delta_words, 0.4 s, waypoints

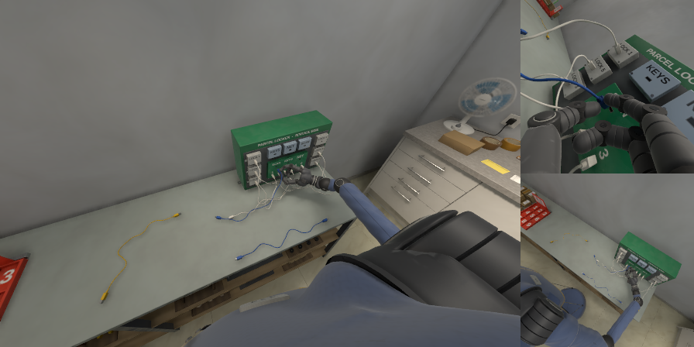R 128 756 727, -93 -8 36, 26 -82 51, 0, tips 0 -22 168, 15 4 173, -15 -25 119. Base. Head -24 47. Camera 926, 0 73 68, 100 0 0

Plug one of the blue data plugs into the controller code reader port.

R left 7 away 17 tipleft 1t500511495i500484491m500500500 B500500500
